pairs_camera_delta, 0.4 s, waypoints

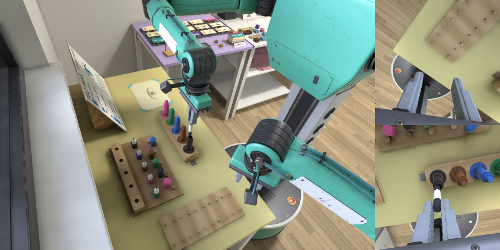R 15 -20 752, -8 68 73, -46 -67 58, 11. L 159 152 608, 2 57 82, -84 -43 32, 40. Base. Camera 733, 8 -69 -72

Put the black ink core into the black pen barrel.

R: position x=+2 y=+16 z=+21 grip=-3 | L: position x=+0 y=+0 z=+0 | base forward=+0 left=+0 turn_left=+0.0
